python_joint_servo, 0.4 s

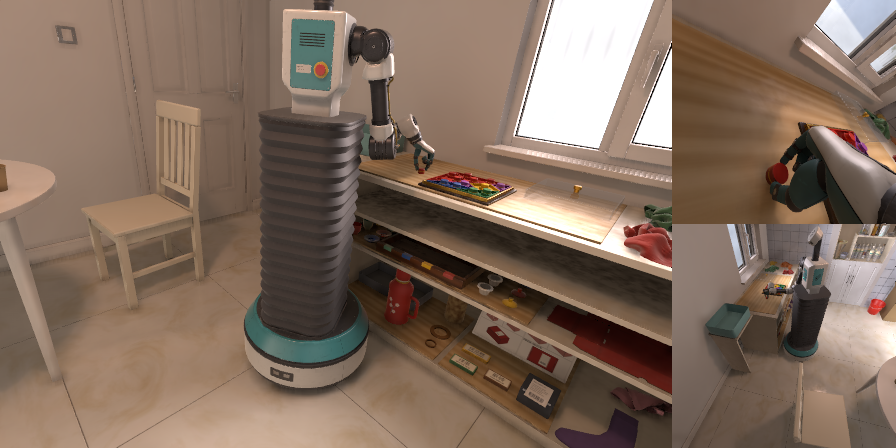R joints 5 9 95 -25 -82 64, 429 -376 837, 1 -1 -100, 44 -90 1, 15, tips 15 26 125, 15 68 126, 6 43 74, -10 40 66, -22 39 60. Torso joints 408. Base. Camera -1225 -424 1215, 89 24 -40, 29 -96 7
arm.servo_j([0.091, 0.155, 1.653, -0.438, -1.438, 1.116])
arm.gripper.move(0.015)
arm.move_thumb(0.015, 0.026, 0.125)
arm.move_index(0.015, 0.068, 0.126)
arm.move_middle(0.006, 0.043, 0.074)
arm.move_ring(-0.010, 0.040, 0.066)
arm.move_little(-0.022, 0.039, 0.060)
torso.move(0.408)
base.move(0.000, 0.000, 0.000)

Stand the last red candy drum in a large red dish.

arm.servo_j([0.094, 0.161, 1.684, -0.430, -1.469, 1.101])
arm.gripper.move(0.000)
arm.move_thumb(0.016, 0.033, 0.123)
arm.move_index(0.016, 0.061, 0.124)
arm.move_middle(0.006, 0.043, 0.071)
arm.move_ring(-0.010, 0.040, 0.063)
arm.move_little(-0.021, 0.039, 0.056)
